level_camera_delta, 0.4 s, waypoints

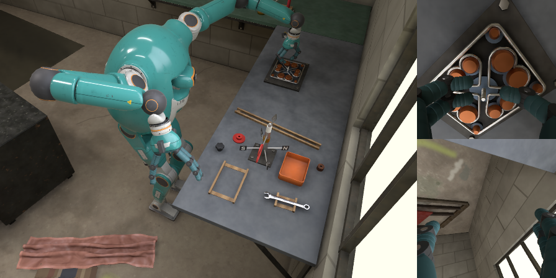R -81 802 547, 24 85 -47, 95 -30 -5, 126, tips 0 -75 146, 12 74 147, -12 74 147. L 444 1013 1448, 0 100 1, 93 -1 37, 31, tips 0 25 129, 12 -24 131, -12 -23 131. Base. Camera 1075, 2 75 66, 100 -2 0

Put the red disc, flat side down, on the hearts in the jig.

R500500500i500500500m500500500 L461465432505527475502t500501500i500499500m500499500
